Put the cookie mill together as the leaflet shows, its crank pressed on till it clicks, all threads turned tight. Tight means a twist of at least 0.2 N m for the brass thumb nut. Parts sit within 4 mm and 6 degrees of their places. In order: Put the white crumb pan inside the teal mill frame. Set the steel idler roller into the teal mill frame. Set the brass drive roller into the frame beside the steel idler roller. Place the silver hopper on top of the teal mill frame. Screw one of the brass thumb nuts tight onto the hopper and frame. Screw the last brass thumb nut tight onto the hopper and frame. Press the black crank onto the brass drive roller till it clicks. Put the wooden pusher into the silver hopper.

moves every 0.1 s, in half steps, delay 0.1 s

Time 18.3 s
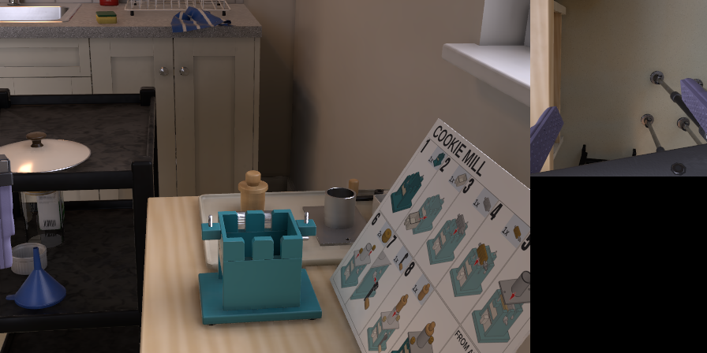C521 R432575383500599487412494453110e345545379

hold
Re504514496
Re514534489
Re519550485
Re517540488
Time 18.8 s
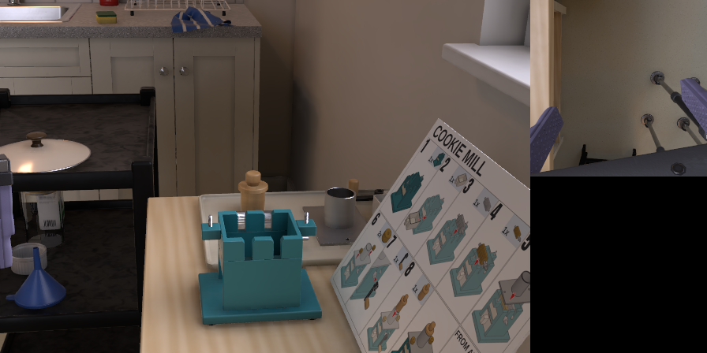C521 R432575383500599487412494453110e347549378

hold
hold
hold
B503500503
B512499513
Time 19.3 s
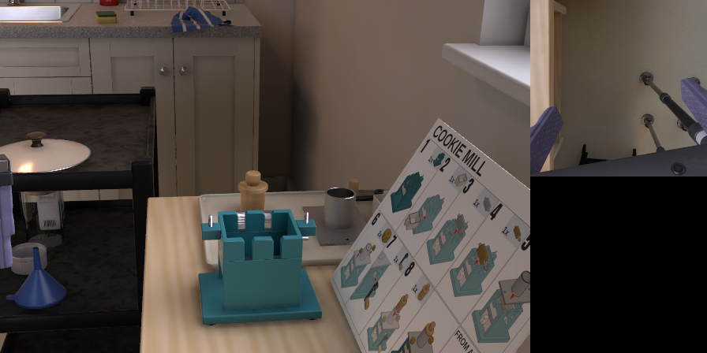C521 R432575383500599487412494453110e349554376

B525498528
B538498542
B548499553
B556499562
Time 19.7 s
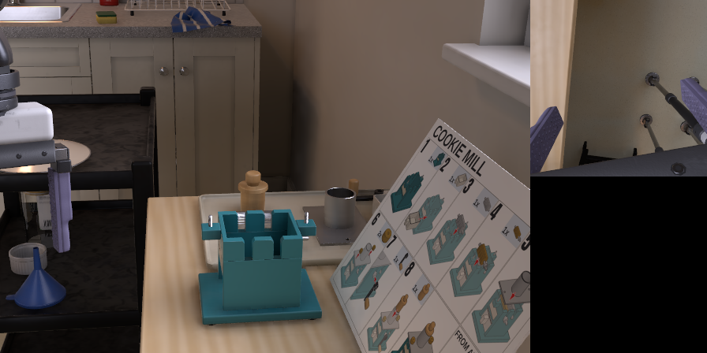C521 R446575392502599487415495447110e364554380

B562499569
B564499571
B563499570
B559499566
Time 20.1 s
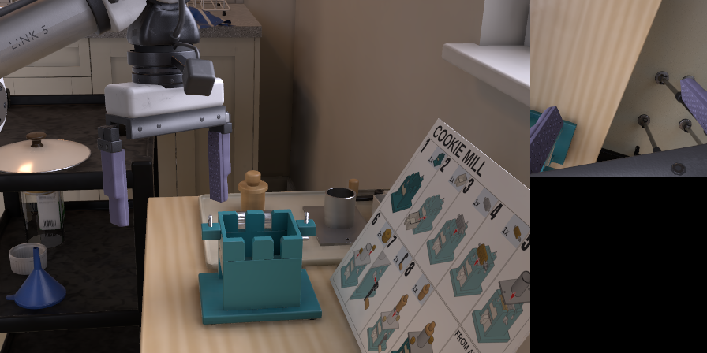C521 R482575424504599488428494431110e404554395

B552499559
B543499549
B533499537
B520499523
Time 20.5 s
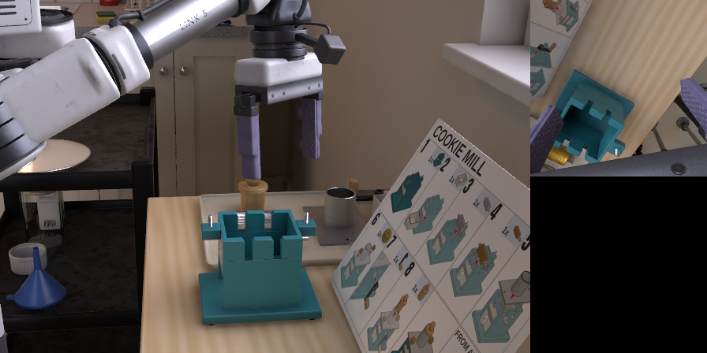C521 R508576458506599488441494419110e437554416

B507499509
hold
hold
hold
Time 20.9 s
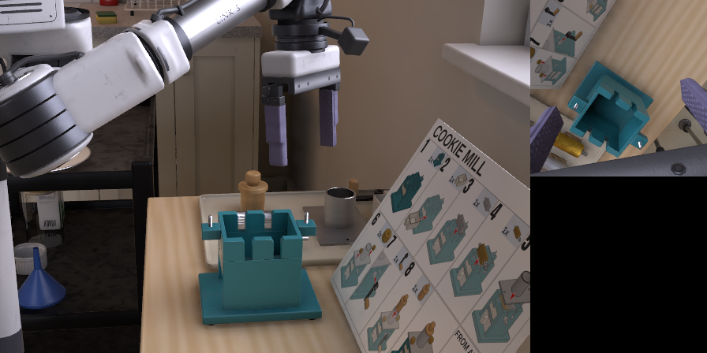C521 R513575466506599489444494417110e443554421

hold
hold
R501500503
R506500514e503480504
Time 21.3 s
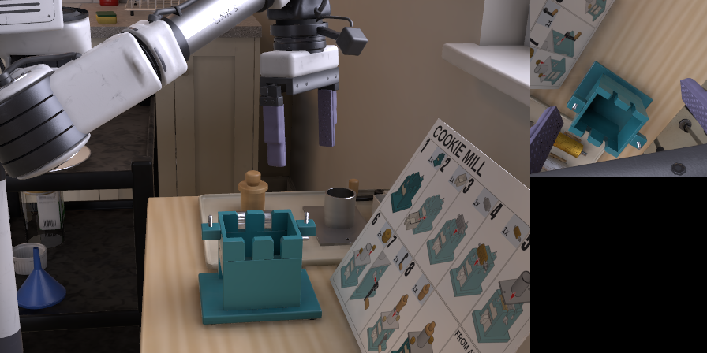C521 R513575466506599489444494417110e443554421

R513502531498502499488e506452510
R523506556495508497500e517414524
R532512579492512498471e536396540
R539520591490516497500e563414552
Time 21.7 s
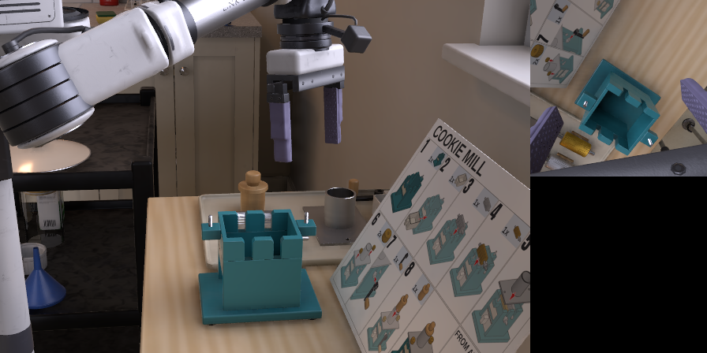C521 R516576473507599487442493419109e445543423

R542524595489520495471e586448557
R541528597489520495500e594466563
R541528597489520495484e597480569
R542530595488520494500e607512572
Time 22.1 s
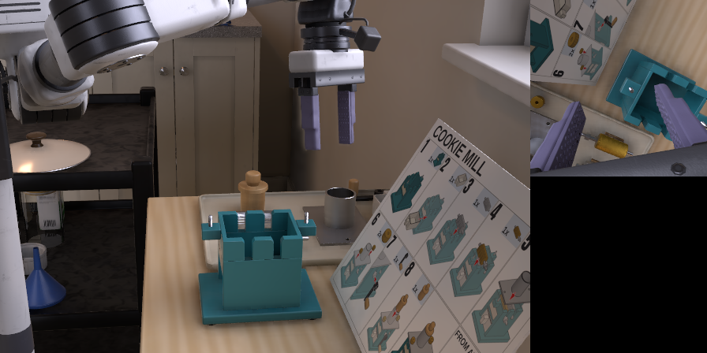C521 R524581493507597478432488428066e462530436

R542532595488520494488e604520577
R542534595488518492500e591508586
R540534594488518492500e581502597
R538536593488518492500e574506602
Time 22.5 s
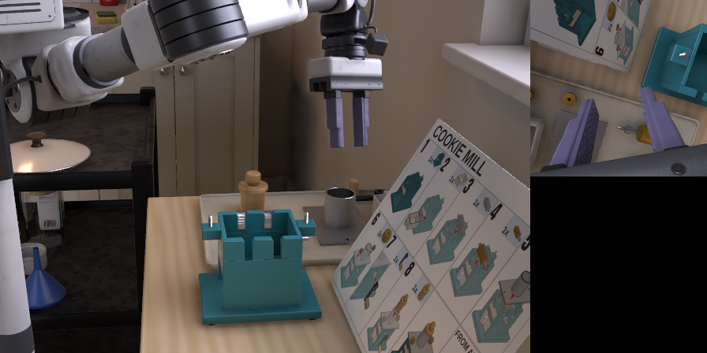C521 R533588513507594468421486440040e484531453

R541536592487518491500e568512606
R541538592488518489500e561518609
R541540592489518490500e553524612
R540542590489518490500e543528614
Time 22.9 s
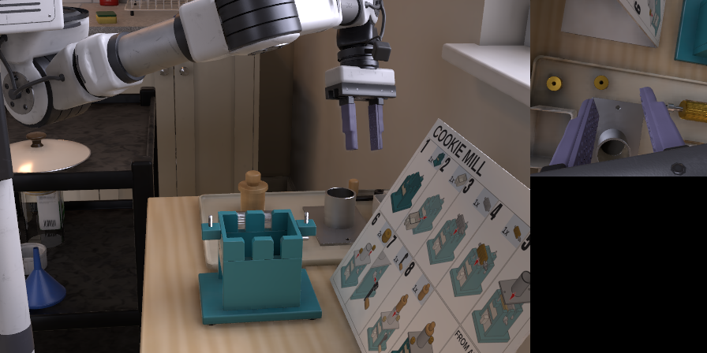C521 R542595533508590457413486454040e499534476

R540544590488518489500
R540546590488518487500
R539550587488516487500e516534624
R539556582488516487500e504530630
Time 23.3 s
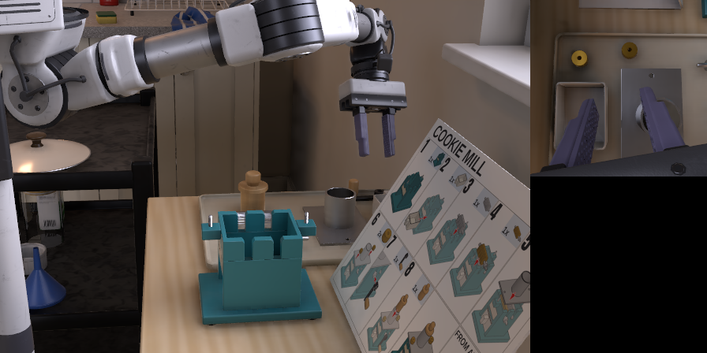C521 R550605553508585448406489468040e508542502

R538558580488516487500e495546625
R534564566488514487500e491564614
R528566550490512488500e487568597
R520554532494508490500e486552563
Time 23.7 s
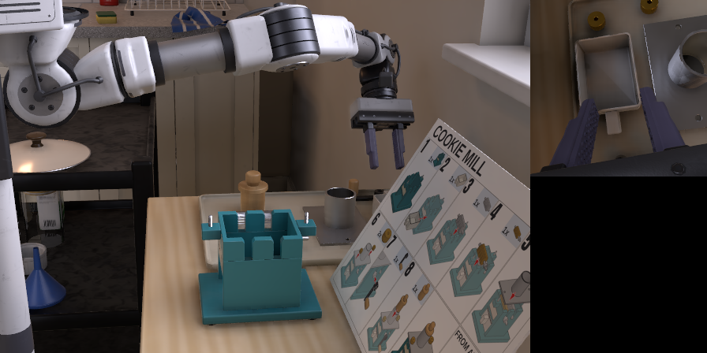C521 R558617570508579440402495480040e507552529

R511536514496504494500e493534537
R505518503497502496500e495516513
Re499506502
hold
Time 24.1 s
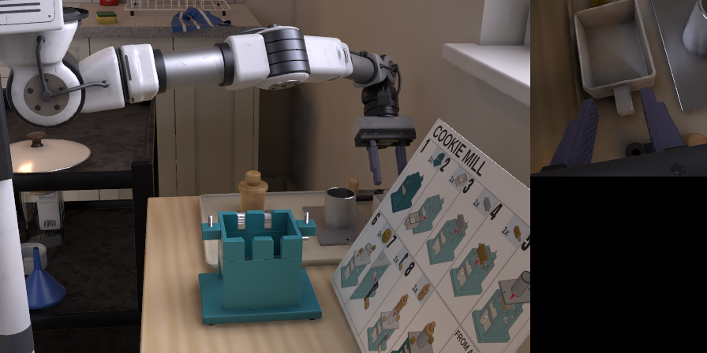C521 R561625574509576436401500485040e505560539

R500502500
hold
R500502500
R499506497
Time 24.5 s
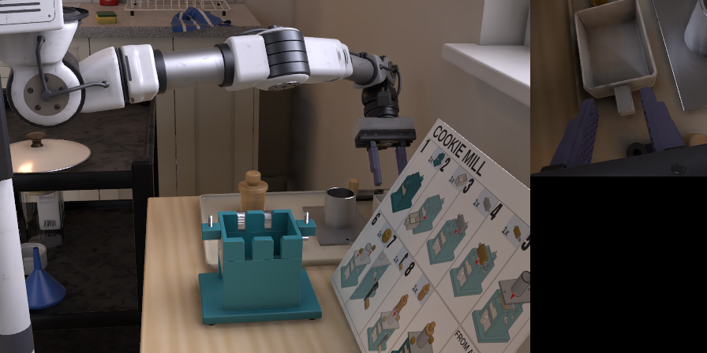C521 R561626574510576436401500485040e505560539

R498514495
R497526492502498501500
R496530491
R496524494
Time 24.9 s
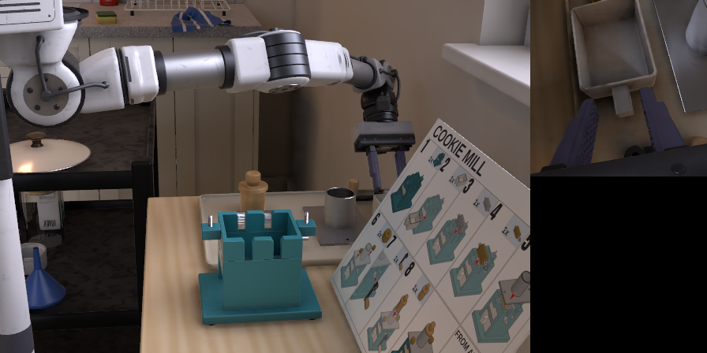C521 R560629574510577437401500484040e506561538

R499514497
R501508498501500498500
hold
R500500500
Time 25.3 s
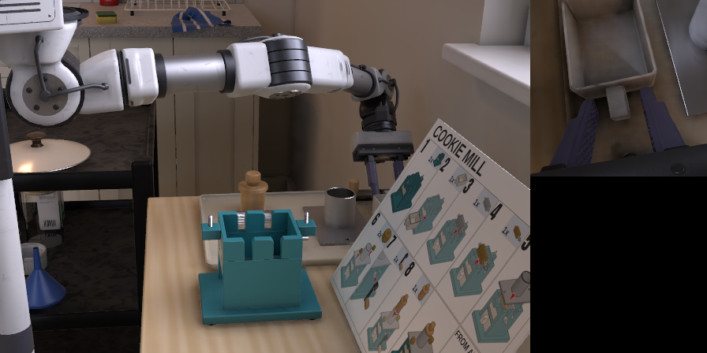C521 R560632573510577437401500484040e506563536

hold
hold
R500502500
R501506498
R499510497499500502500
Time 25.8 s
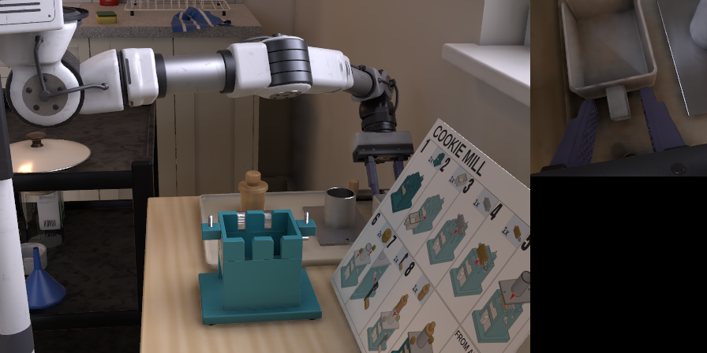C521 R560633573511577437401500484040e506563536

R499510497
hold
hold
R500500500500500500460
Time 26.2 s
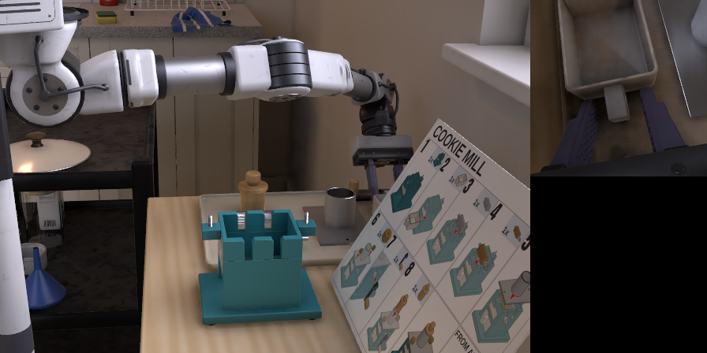C521 R560634572510577437401499484040e506564536

hold
hold
hold
hold
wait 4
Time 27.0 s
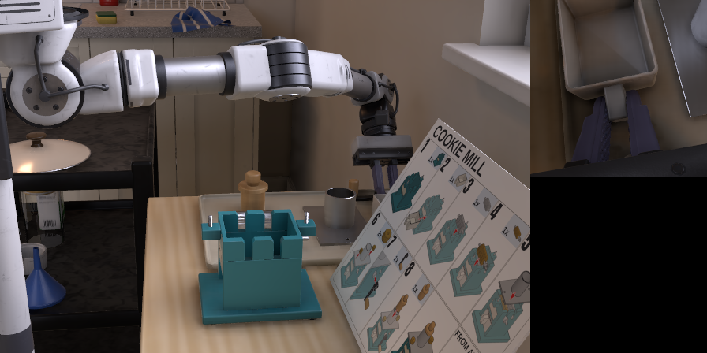C521 R560634572510577437401500484016e506564536

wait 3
R500492500
R500480500e499482497
R501464498500494500500e502466492
R499452497498486499500
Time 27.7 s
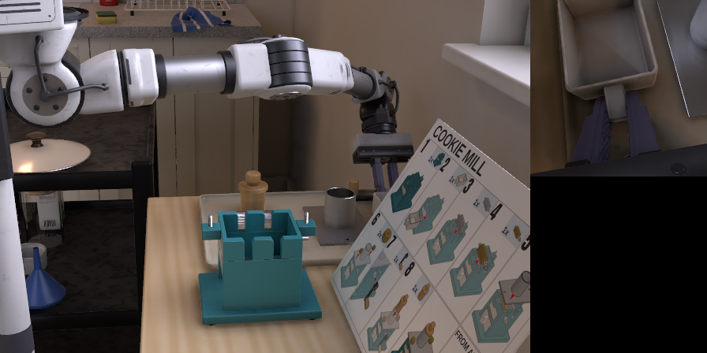C521 R560632572510577437401499484015e506563536

R497450496500478500500
R496454498500470500500
R497460496500464500500
R496466496500462500500
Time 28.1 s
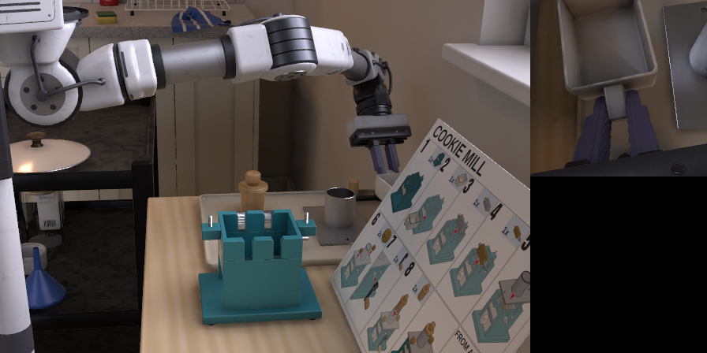C521 R560622571520577439405500468015e507553530

R494468495500462500500
R491470495499462502500e495452457
R491470495499462502500
R489470495500462500500
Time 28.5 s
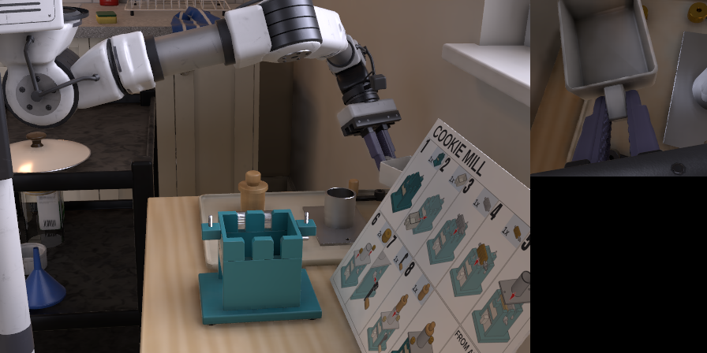C521 R558615570537577448418500442015e507543520

R488472494500462500500
R486474493500462500500e498484438
R484474492500462500500e500498433
R484476492500462500500e499504430
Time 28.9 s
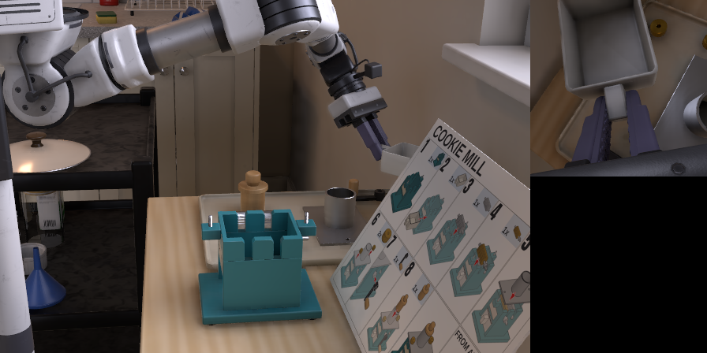C521 R556609569550577460438500421015e506536508

R484476492500462500500e497506431
R481478493500462500500e497514431
R479480492500462500500e491506433
R478480491500462500500e485494436
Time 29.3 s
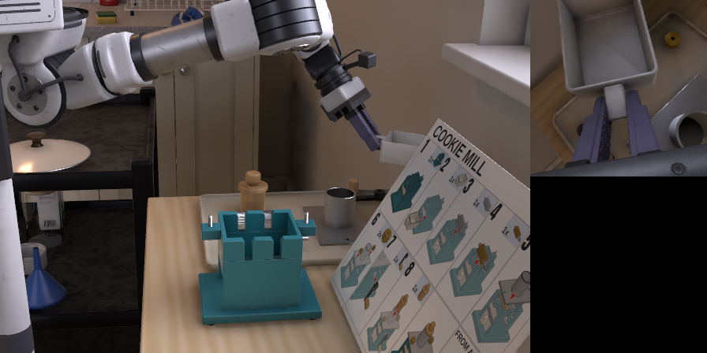C521 R552604567559577476463499407015e506538494

R478480491500462500500e486510430
R478480491500462500500e486518430
R477482488500462500500
R474482489501462498500
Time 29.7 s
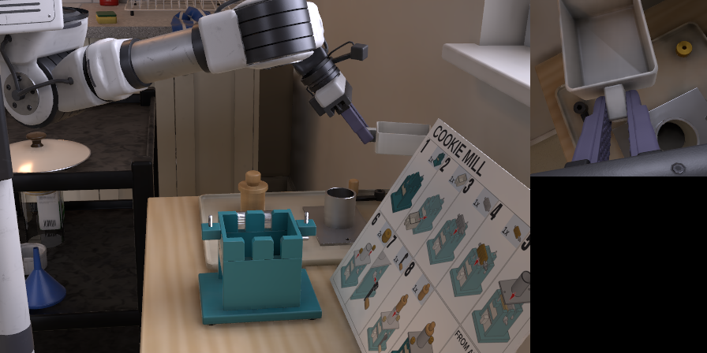C521 R547600565563577494492499400015e503540479

R473484491503462499500
R473486491502462501500
R472488488500462500500
R472488488500462500500
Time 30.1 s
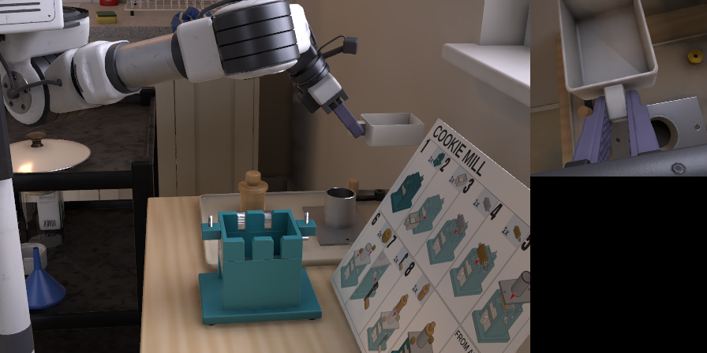C521 R541597563562577513520500402015e497539466

R471490487500462500500
R471492487500462500500e461504444
R468496488500462500500
R468496488500462500500
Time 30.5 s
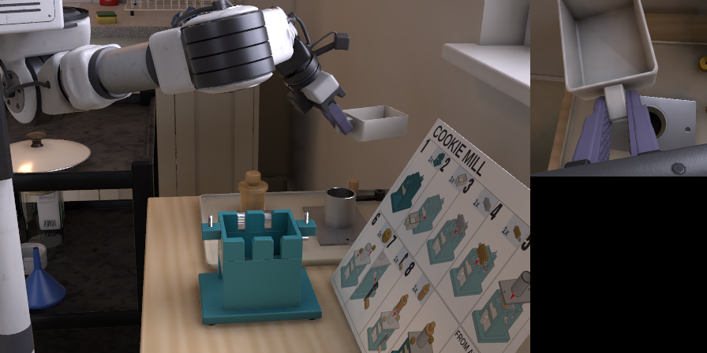C521 R535595560556577530547499412015e489541453

R471502487503464499500
R476506490503466499500
R483508494500474500500
R490508497500482500500
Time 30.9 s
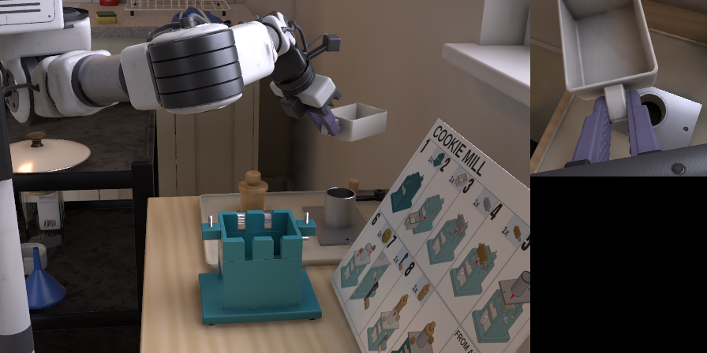C521 R528595558546577544569500428015e481545443

R496506498
hold
R500500500
hold
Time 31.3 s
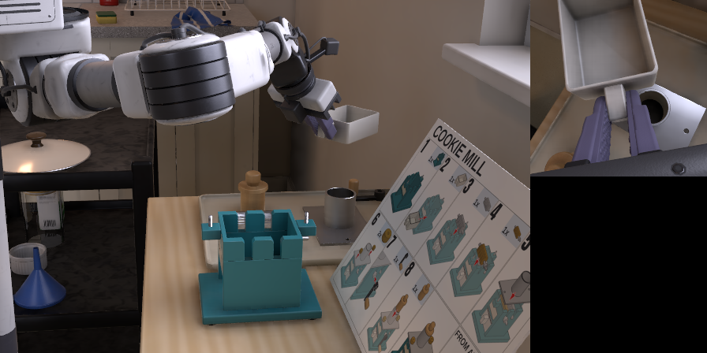C521 R527597558542577548575500434015e479547441

B499500499
B492503497
B480508492
B467514486
B455518481
